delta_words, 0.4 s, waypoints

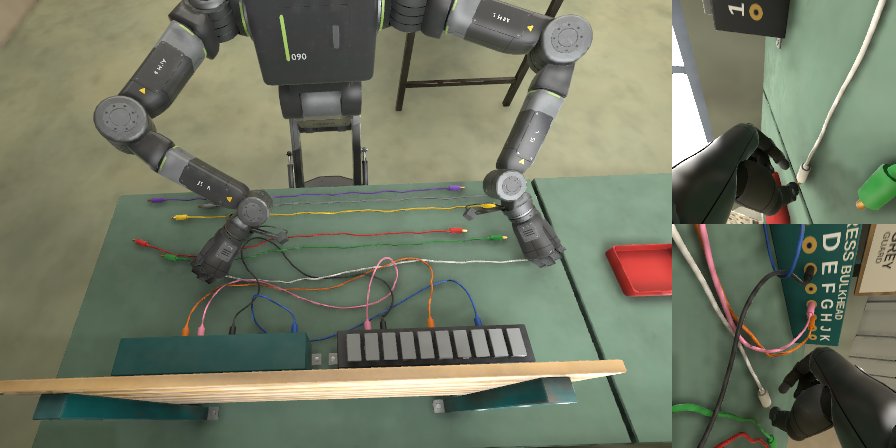R -343 774 326, -71 69 12, -18 -2 -98, 9, tips 15 29 124, 15 64 125, 6 43 74, -10 40 66, -21 39 59. L 486 774 352, 72 70 -1, -1 2 100, 9, tips 15 -30 124, 15 -64 125, 7 -44 75, -10 -41 66, -21 -39 60. Base. Camera 809, -3 87 50, 100 3 0

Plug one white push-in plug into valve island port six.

R left 2 ccw 1 open 1t500500499i500500500m500500500r500500500l500500500 L right 0 tipaway 0 close 1t500500500i500500500m499500500r500500499l500500500 B500500500
